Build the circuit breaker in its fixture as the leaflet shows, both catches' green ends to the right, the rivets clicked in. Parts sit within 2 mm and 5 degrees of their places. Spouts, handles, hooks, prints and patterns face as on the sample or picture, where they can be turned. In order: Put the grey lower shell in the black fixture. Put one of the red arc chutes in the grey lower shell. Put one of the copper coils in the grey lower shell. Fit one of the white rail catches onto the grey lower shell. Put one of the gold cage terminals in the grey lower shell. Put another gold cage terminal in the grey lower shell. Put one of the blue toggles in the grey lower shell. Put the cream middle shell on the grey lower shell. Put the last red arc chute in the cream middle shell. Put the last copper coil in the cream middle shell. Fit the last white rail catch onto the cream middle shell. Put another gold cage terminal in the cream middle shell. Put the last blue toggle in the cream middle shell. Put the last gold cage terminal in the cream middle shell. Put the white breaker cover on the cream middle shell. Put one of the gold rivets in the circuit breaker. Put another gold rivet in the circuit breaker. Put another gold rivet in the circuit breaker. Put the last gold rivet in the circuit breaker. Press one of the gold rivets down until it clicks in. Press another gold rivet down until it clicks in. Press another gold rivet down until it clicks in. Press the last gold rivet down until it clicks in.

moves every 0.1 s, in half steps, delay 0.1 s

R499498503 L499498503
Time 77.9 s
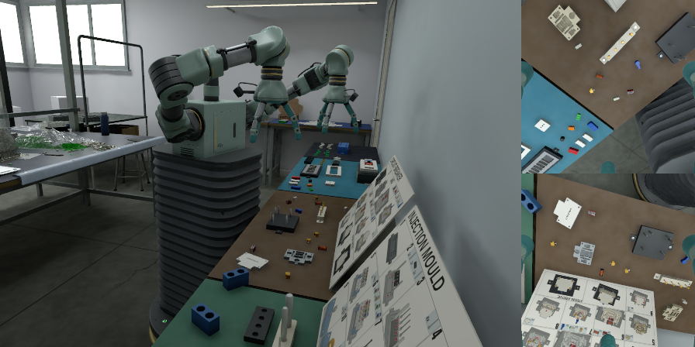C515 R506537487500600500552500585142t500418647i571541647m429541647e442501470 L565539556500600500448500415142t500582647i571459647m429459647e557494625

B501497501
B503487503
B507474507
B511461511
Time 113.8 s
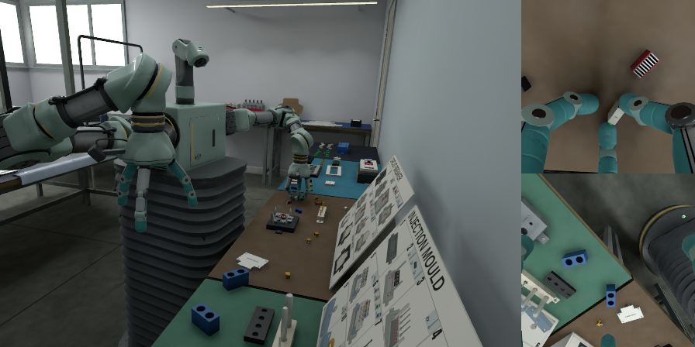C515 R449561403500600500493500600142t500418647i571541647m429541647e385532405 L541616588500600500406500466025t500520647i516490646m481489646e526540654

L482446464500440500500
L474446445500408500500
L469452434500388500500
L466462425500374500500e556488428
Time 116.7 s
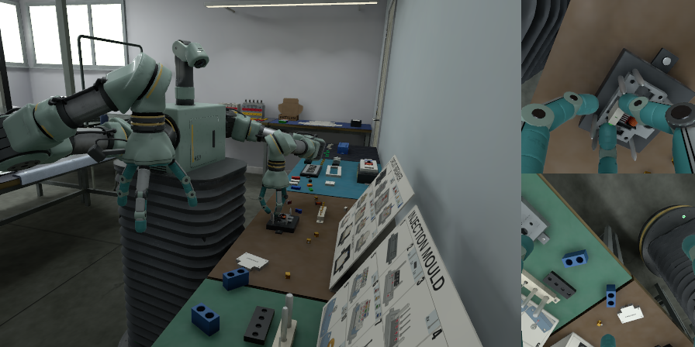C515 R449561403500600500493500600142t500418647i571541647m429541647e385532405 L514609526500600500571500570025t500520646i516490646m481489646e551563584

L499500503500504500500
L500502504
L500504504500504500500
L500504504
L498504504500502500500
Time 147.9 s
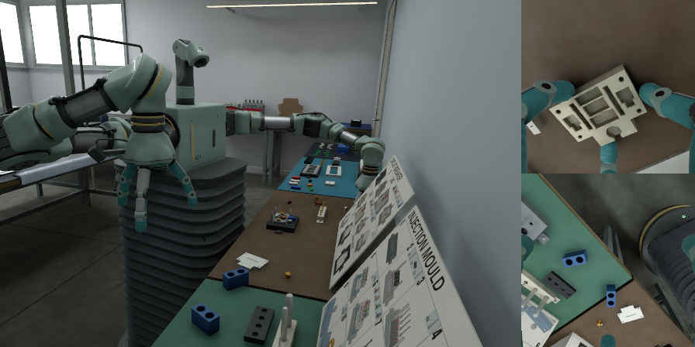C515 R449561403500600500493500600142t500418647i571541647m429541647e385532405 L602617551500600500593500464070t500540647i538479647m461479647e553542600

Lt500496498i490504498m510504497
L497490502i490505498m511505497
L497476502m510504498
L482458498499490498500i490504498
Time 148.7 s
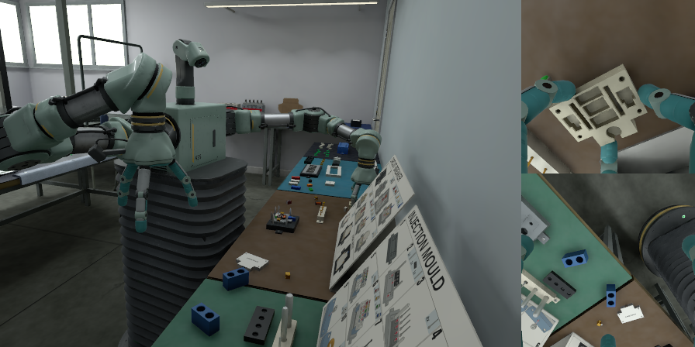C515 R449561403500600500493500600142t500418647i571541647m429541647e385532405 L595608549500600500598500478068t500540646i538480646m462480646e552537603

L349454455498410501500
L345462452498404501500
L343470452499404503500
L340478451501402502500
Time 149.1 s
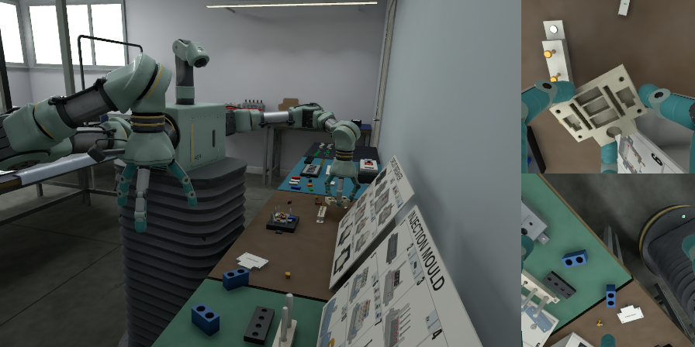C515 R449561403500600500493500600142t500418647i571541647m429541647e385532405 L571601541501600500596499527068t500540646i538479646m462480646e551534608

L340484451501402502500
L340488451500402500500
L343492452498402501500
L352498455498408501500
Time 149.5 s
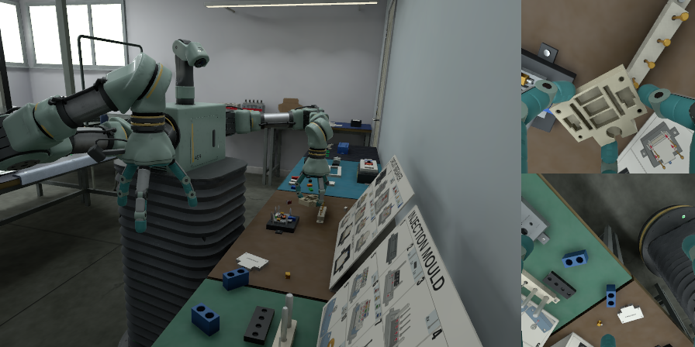C515 R449561403500600500493500600142t500418647i571541647m429541647e385532405 L546599533501600501569499572068t500540646i538479646m462480646e552536604

L368506461499418503500
L398512471499438503500m510503498
L433520481499458503500
L463518491
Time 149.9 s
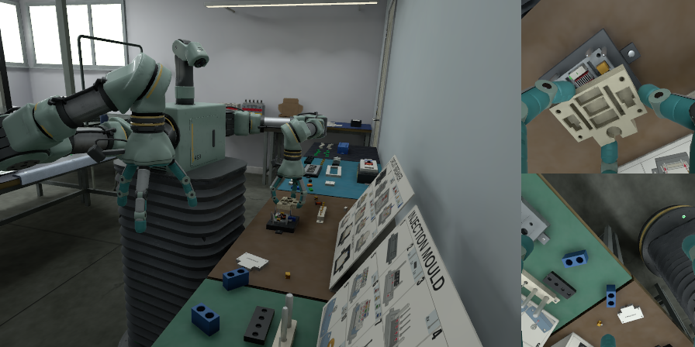C515 R449561403500600500493500600142t500418647i571541647m429541647e385532405 L526600526500600500533499594068t500540646i538479646m462480646e554542591

L483512496498490501500
L494504502
hold
hold
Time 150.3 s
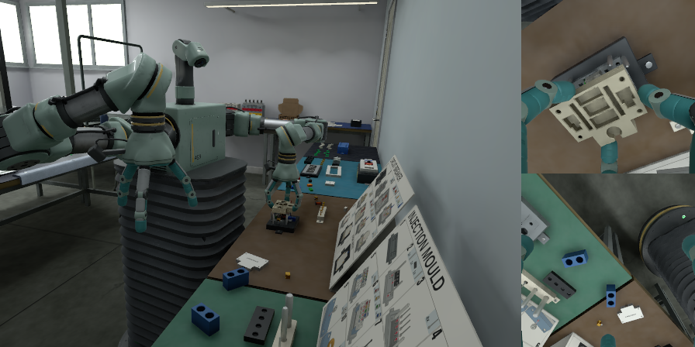C515 R449561403500600500493500600142t500418647i571541647m429541647e385531405 L523602525500600500526500596068t500540646i538479646m462480646e553545588

L499498503500500500500
Li489503498m510502498
L498504501
L498510501
L498518501498500501500
L499524503
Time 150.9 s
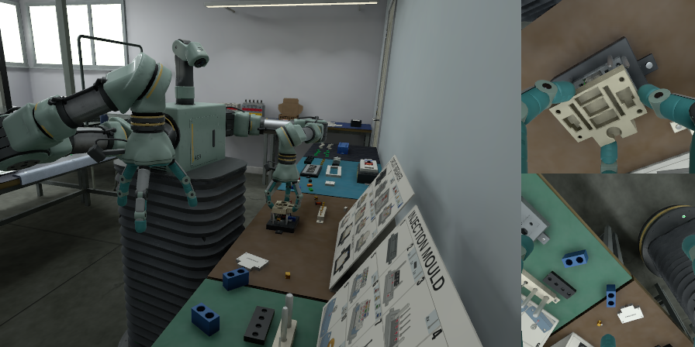C515 R449561403500600500493500600142t500418647i571541647m429541647e385532405 L523603525500600500526500596068t500539646i538479646m462479646e553546588

L499526503
L499528503
L499524503i489503498
L499518503
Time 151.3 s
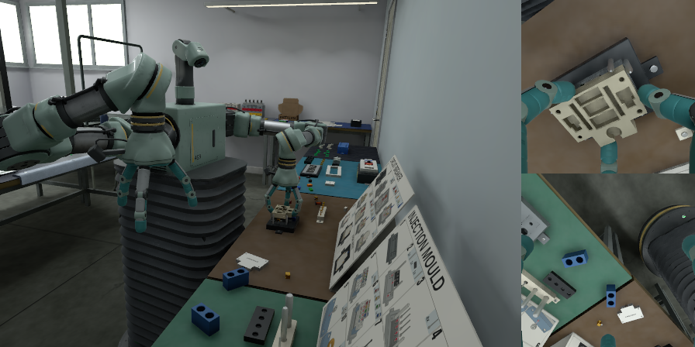C515 R449561403500600500493500600142t500418647i571541647m429541647e385532405 L523607525499600499526501596068t500539646i538479646m462479646e553549589

L499510503
hold
hold
hold
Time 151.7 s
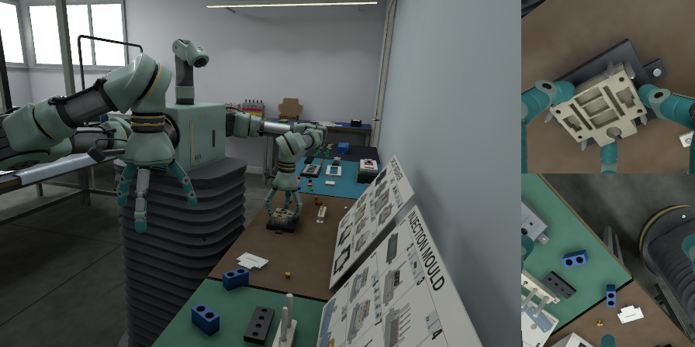C515 R449561403500600500493500600142t500418647i571541647m429541647e385532405 L523610525499600499526501596068t500539646i538479646m462479646e553551589

Lt500498500i492502499m508502499
Lt500499500i497501500m503501500
Lt500501500i501500500m499500500
Lt500502500i502499500m498499500
Lt500504500i503498500m497498500
Lt500505500i503498500m497498500
Lt500507500i504497500m496497500
L498498501i502498500m499498500
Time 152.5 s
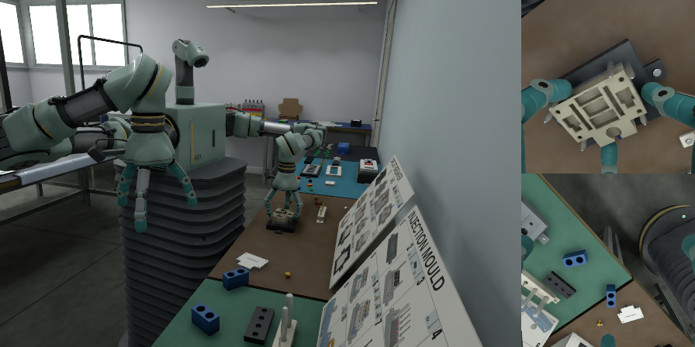C515 R449561403500600500493500600142t500418647i571541647m429541647e385532405 L523610525499600499526501596077t500544646i542477646m458477646e553551589

hold
hold
L499496503
L499482503
L499466503
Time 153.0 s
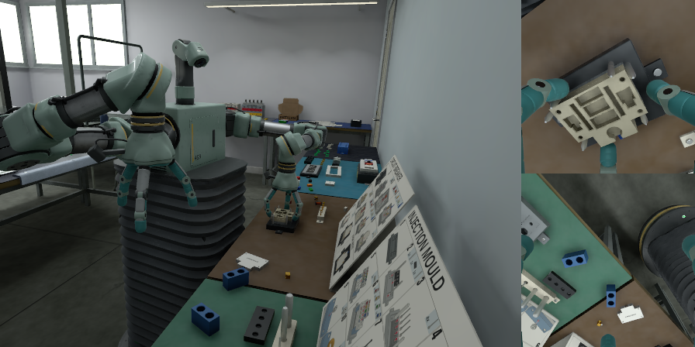C515 R449561403500600500493500600142t500418647i571541647m429541647e385532405 L523610525499600499526501596082t500548646i543476646m458476646e553551589

L499452503
L499450503
L499462503
hold
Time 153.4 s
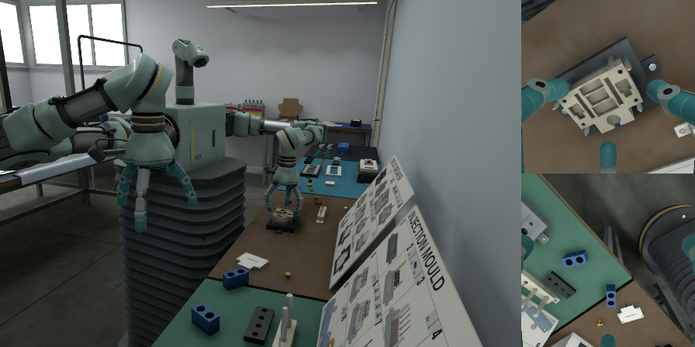C515 R449561403500600500493500600142t500418647i571541647m429541647e385532405 L523604525499600499526501596082t500548646i543476646m458476646e553547589

hold
hold
hold
L500490514500506500500t500492500i493504500m507504500
L502482532500518500500t500488500i489506500m511506500
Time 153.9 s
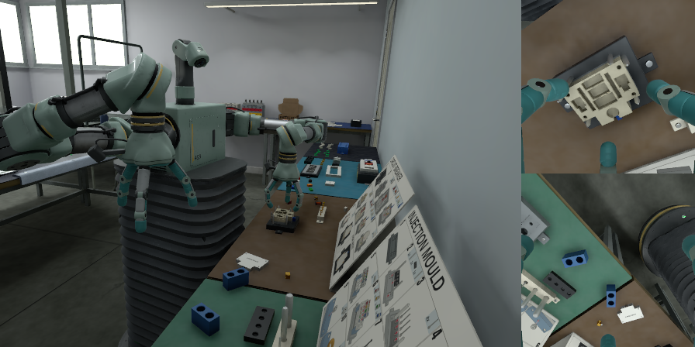C515 R449561403500600500493500600142t500418647i571541647m429541647e385532405 L523602525499600499526501596082t500548646i543476646m458476646e553546589

L507478569500540500500t500488500
L512480604500562500500t500489500i490506500m510506500
L516488639499582498500t500489500i490506500m510506500
L519496662499594498500t500490500i490506500m510506500
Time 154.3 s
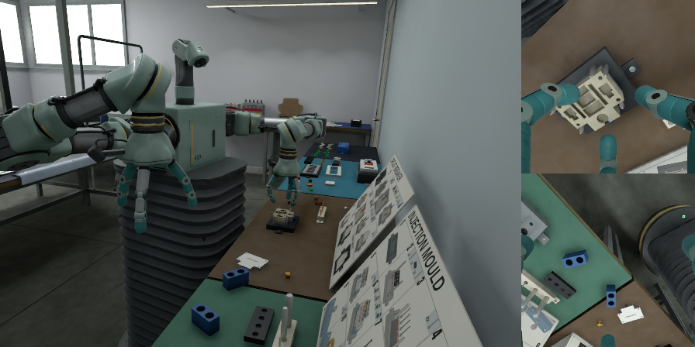C515 R449561403500600500493500600142t500418647i571541647m429541647e385532405 L524599533499600500542501591057t500535646i532482647m468482646e553542597

L519508673499602498500t500497500i495502499m504502499
L519518673502604499500t500499500i498501500m502501500
L517532663502598499500t500499500i497501499m503501499e409492673
L516542642502588499500t500494498i492505497m508505497
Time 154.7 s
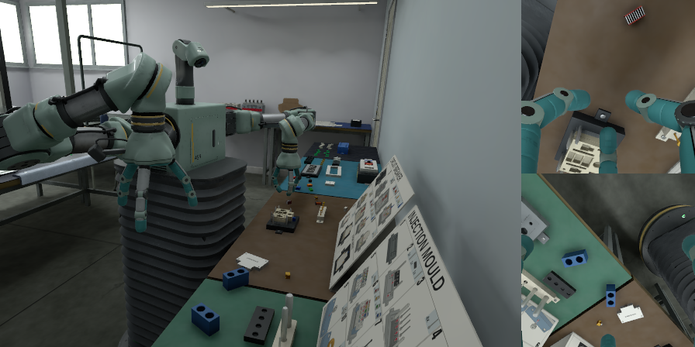C515 R449561403500600500493500600142t500418647i571541647m429541647e385532405 L527600559500600499583501556040t500528646i524486646m476486646e545539627

L511546605502566499500t500499500i499501500m501501500
L506544568502542499500t500496499i495503499m505503499
L503530534502522499500t500501501i501499501m499499501
L501516513t500496499i495503498m505503498
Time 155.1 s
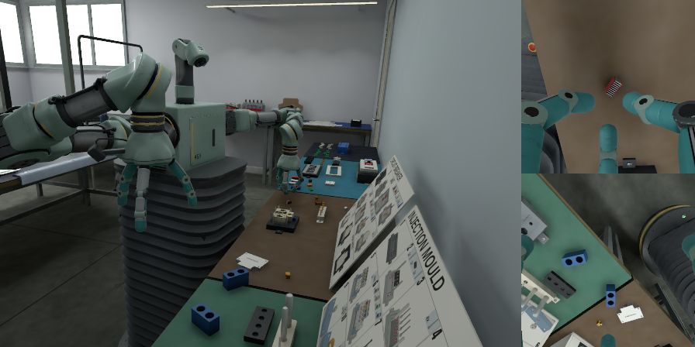C515 R449561403500600500493500600142t500418647i571541647m429541647e385531405 L529607578500600500598500519031t500524646i520488645m480489645e532540648

Lt500502501i503498501m497498501
Lm497498502
hold
Li502499501
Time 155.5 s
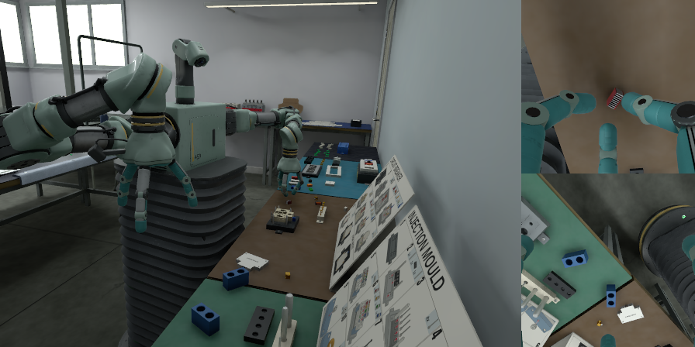C515 R449561403500600500493500600142t500418647i571541647m429541647e385531405 L530609580500600500599500515031t500524646i520488645m480488646e531540649

L499504503
L499514503
L499524503
L498530501
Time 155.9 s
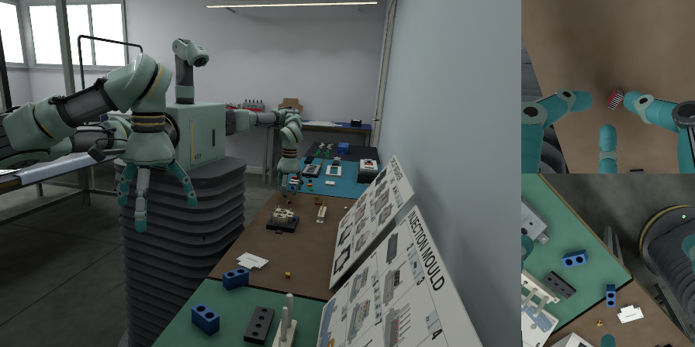C515 R449561403500600500493500600142t500418647i571541647m429541647e385531405 L530610580500600500599500515035t500525646i522487646m478487647e531541649

L498532501
L498528501
L498520501
hold
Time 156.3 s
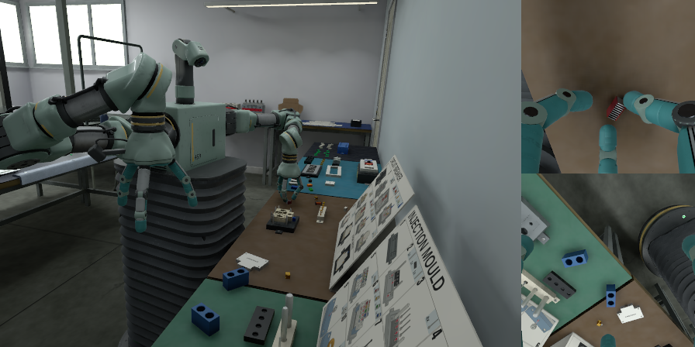C515 R449561403500600500493500600142t500418647i571541647m429541647e385531405 L530615580500600500599500515035t500525646i522487646m478487647e531543649

L498504501
hold
hold
hold
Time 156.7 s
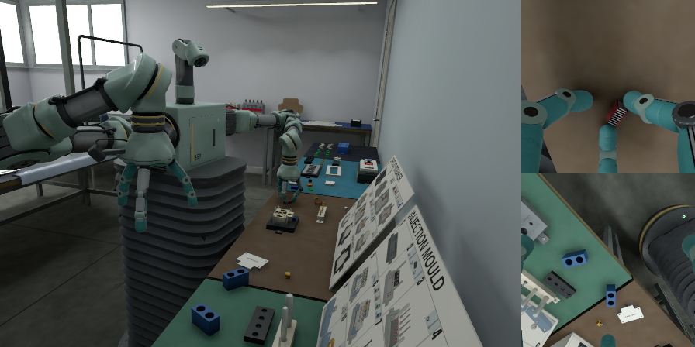C515 R449561403500600500493500600142t500418647i571541647m429541647e385531405 L530617580500600500599500515035t500525646i522487646m478487647e532544649

Lt500496500i497502500m504502500
Li496502500m505503500
Lt500496500i496502500
Lt500496500i496502500m505503499
Lt500496500i496502500
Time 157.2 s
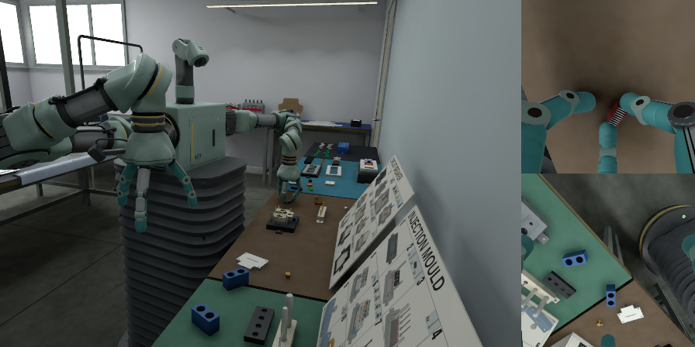C515 R449561403500600500493500600142t500418647i571541647m429541647e385531405 L530617580500600500599500515027t500521646i519489646m482490647e532544649

Lt500501500i498501500m501501500
L498496501t500500499m502502499
L500482500500498500500i500500499
L497464492500496500500t500497499i499501499m503503499
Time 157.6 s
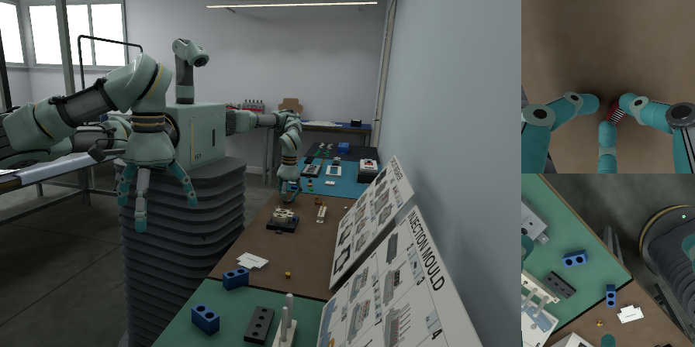C515 R449561403500600500493500600142t500418647i571541647m429541647e385531405 L530617580500600500599500515024t500521647i516491646m484490647e532544649

L493444467500488500500m502502499
L484430434500478500500t500497500
L473430396500466500500e579470382
L468438369500458500500m502503499e590474349
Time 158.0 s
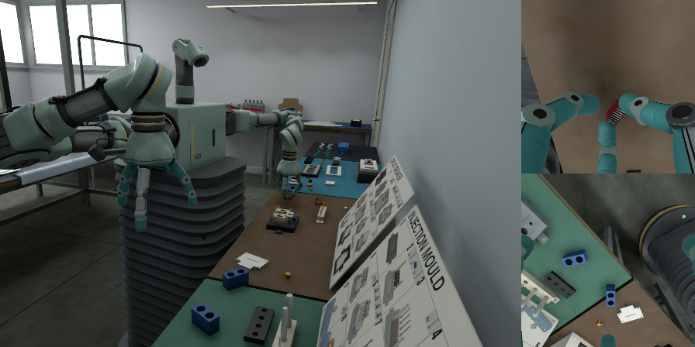C515 R449561403500600500493500600142t500418647i571541647m429541647e385531405 L529610576500600500598500520022t500520646i515491646m484490647e535541645

L463452350500452500500e589482317
L462464341498448501500e574498305
L461476340498446501500e557508304
L460488342498446501500
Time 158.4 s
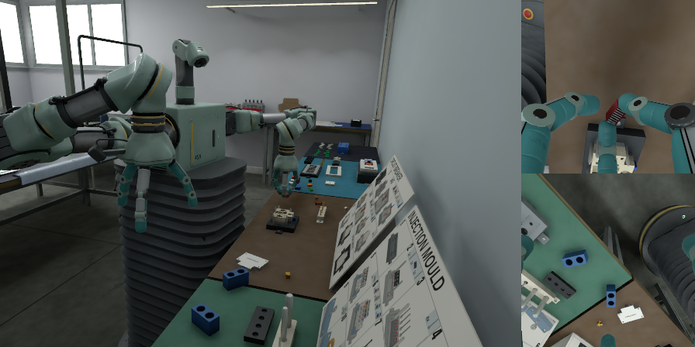C515 R449561403500600500493500600142t500418647i571541647m429541647e385531405 L524601553501600501590499543022t500520647i515491646m484490647e549538618

L464502364498454501500
L471512388498462501500
L481522429497476499500
L489528464
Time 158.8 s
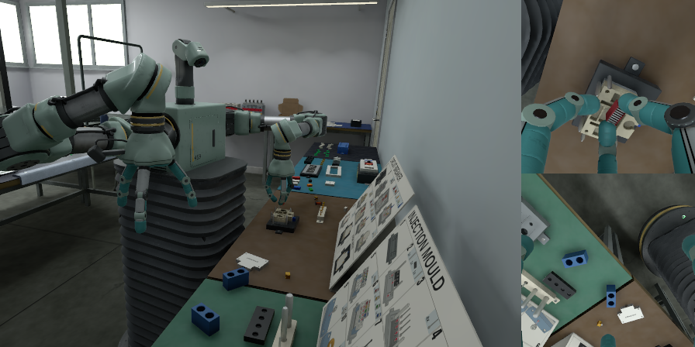C515 R449561403500600500493500600142t500418647i571541647m429541647e385532405 L518601530500600501575500566022t500520647i515491646m484490647e554541590

L496522491
L500512500500498500500
hold
L499500503500500500500
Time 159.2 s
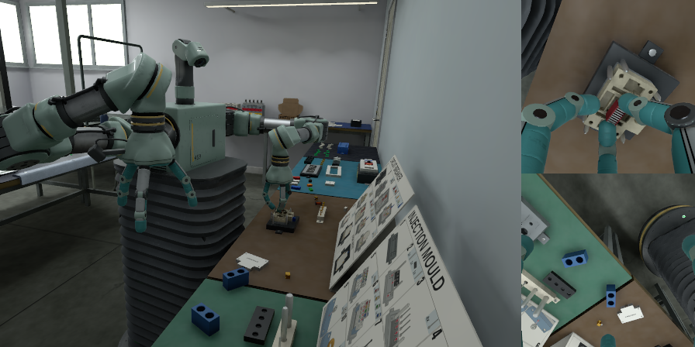C515 R449561403500600500493500600142t500418647i571541647m429541647e385531405 L517605525500600500571500570022t500520647i515491646m484490647e553545585

hold
hold
L498498501500494500500
L498498501500488500500
